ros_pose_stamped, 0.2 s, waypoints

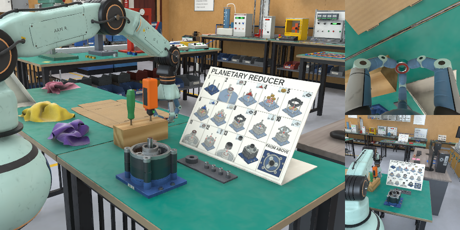R 660 163 49, 0 0 -100, 57 -82 0, 27, tips 0 -22 131, 18 10 131, -19 11 131. Base. Camera -205 -858 452, 63 73 -27, 75 -66 0
pose: {position: {x: 0.6604, y: 0.1634, z: 0.0486}, orientation: {x: 0.954, y: 0.300, z: 0.001, w: 0.002}}
gripper: {position: 0.0272}
thumb: {thumb_x: 0.0000, thumb_y: -0.0223, thumb_z: 0.1314}
index: {index_x: 0.0181, index_y: 0.0103, index_z: 0.1309}
middle: {middle_x: -0.0187, middle_y: 0.0110, middle_z: 0.1312}
base: {forward: 0.0000, left: 0.0000, turn_left: 0.000}

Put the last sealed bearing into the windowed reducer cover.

pose: {position: {x: 0.6643, y: 0.1576, z: 0.0914}, orientation: {x: 0.954, y: 0.300, z: -0.001, w: 0.002}}
gripper: {position: 0.0122}
thumb: {thumb_x: 0.0000, thumb_y: -0.0187, thumb_z: 0.1295}
index: {index_x: 0.0146, index_y: 0.0080, index_z: 0.1288}
middle: {middle_x: -0.0140, middle_y: 0.0081, middle_z: 0.1289}
base: {forward: 0.0002, left: -0.0001, turn_left: 0.000}
